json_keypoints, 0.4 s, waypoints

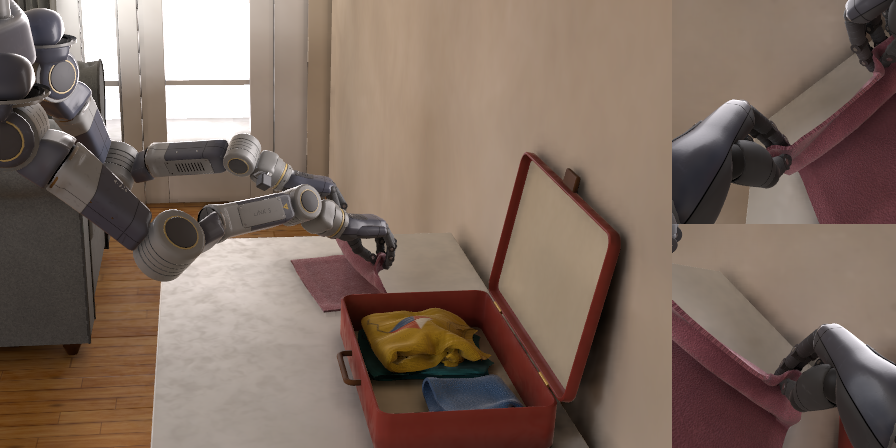R 708 38 70, 34 15 -93, 86 35 37, 0, tips 7 47 121, 18 56 125, 4 62 128, -12 52 122, -27 53 109. L 641 203 84, 37 -2 -93, -93 3 -37, 0, tips 12 -46 121, 18 -56 126, 4 -58 126, -12 -50 121, -28 -52 109. Base. Camera 366 -1838 858, 13 93 -35, 99 -13 2
{"right": {"points": [666.5, 20.3, 181.2, 699.2, 34.3, 66.2, 716.4, 41.3, 73.7], "thumb": [7.4, 47.5, 120.7], "index": [18.0, 56.1, 125.3], "middle": [3.8, 62.0, 127.6], "ring": [-12.4, 52.1, 122.1], "little": [-27.3, 53.0, 109.4]}, "left": {"points": [596.4, 204.4, 195.5, 631.7, 202.9, 80.4, 650.3, 202.2, 87.8], "thumb": [11.9, -46.5, 121.4], "index": [17.9, -56.0, 125.6], "middle": [3.6, -57.9, 125.8], "ring": [-12.1, -50.2, 121.3], "little": [-27.9, -51.8, 109.2]}, "base": [0.0, 0.0, 0.000]}

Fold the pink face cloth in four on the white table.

{"right": {"points": [695.1, 23.3, 187.3, 720.8, 33.6, 70.1, 738.3, 40.8, 76.3], "thumb": [19.9, 73.9, 105.7], "index": [19.9, 36.0, 116.1], "middle": [4.9, 46.5, 120.4], "ring": [-12.2, 51.1, 121.7]}, "left": {"points": [623.5, 206.7, 206.1, 651.8, 205.7, 89.1, 670.8, 205.0, 95.4], "thumb": [19.3, -73.8, 105.8], "index": [19.9, -35.6, 116.1], "middle": [4.6, -46.6, 119.9], "ring": [-12.1, -50.1, 121.3]}, "base": [0.0, -0.1, 0.000]}
